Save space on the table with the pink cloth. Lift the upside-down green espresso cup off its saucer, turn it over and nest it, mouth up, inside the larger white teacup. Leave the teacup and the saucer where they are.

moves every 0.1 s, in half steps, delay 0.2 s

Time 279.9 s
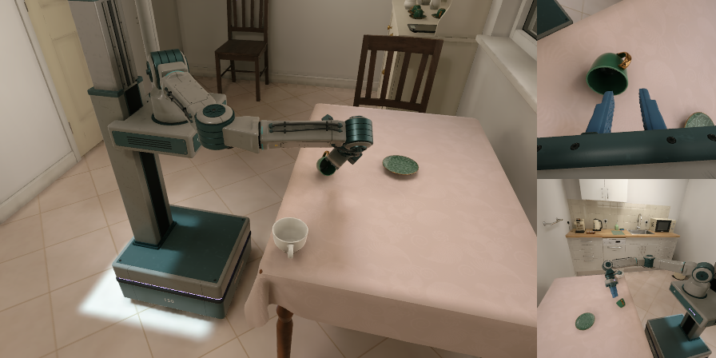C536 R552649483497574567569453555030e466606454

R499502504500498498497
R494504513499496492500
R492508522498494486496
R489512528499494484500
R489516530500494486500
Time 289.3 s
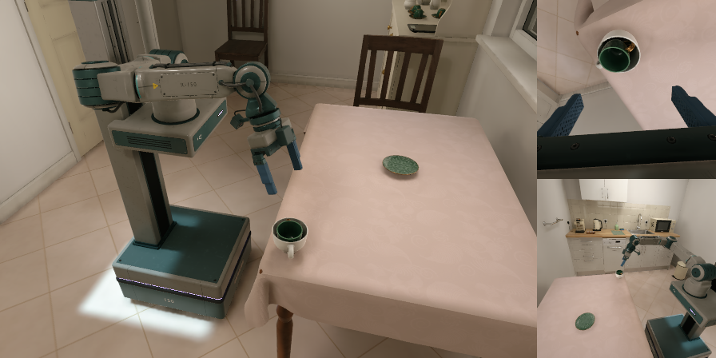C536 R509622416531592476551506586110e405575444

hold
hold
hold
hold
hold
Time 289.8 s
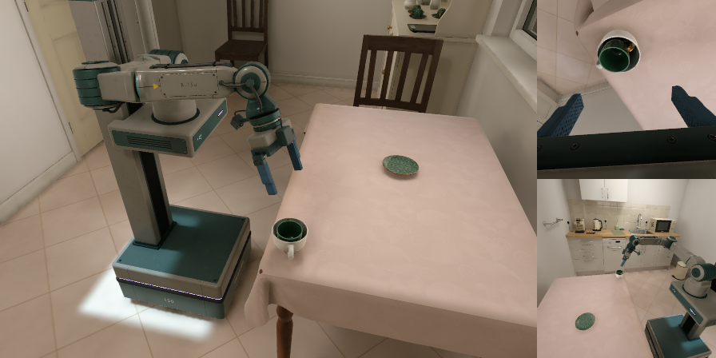C536 R509622416531592476551506586110e405575443

hold
hold
hold
hold
hold
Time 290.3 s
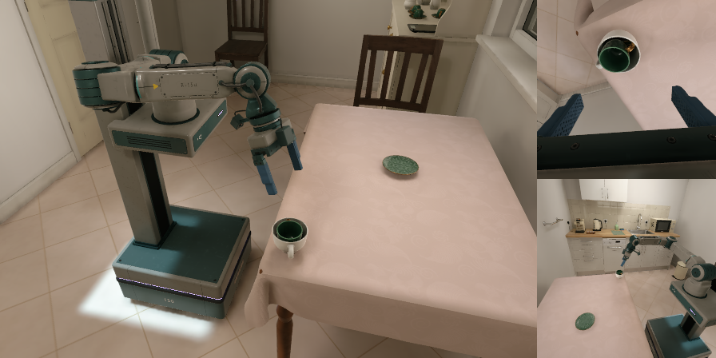C536 R509622416531592476551506586110e405575443

done
